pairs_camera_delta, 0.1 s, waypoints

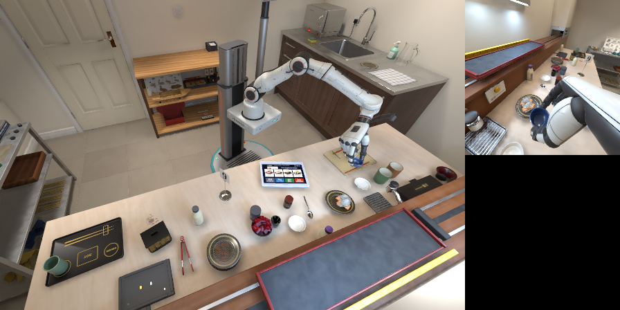R 646 29 1075, 21 91 36, -88 34 -33, 30, tips 21 30 177, 21 99 179, 10 63 89, -15 60 80, -31 60 72. Base. Camera 985, 0 -70 -72

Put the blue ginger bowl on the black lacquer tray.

position x=+0 y=+0 z=+0 rotation rx=-0.2 ry=-0.3 rz=+0.0 grip=-16 thumb thumb_x=+1 thumb_y=+12 thumb_z=-2 index index_x=+2 index_y=-12 index_z=-3 middle middle_x=+0 middle_y=+0 middle_z=+1 ring ring_x=+1 ring_y=-1 ring_z=+1 little little_x=+1 little_y=+0 little_z=+0 | base forward=+0 left=+1 turn_left=+0.0
